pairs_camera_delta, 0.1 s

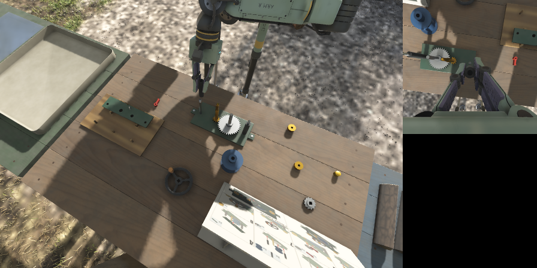R -1 -162 634, -11 71 70, -94 -30 16, 16. Base. Camera 1496, -2 -41 -91

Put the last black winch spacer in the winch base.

position x=-3 y=+10 z=-1 grip=-16 | base forward=+0 left=+0 turn_left=+0.0
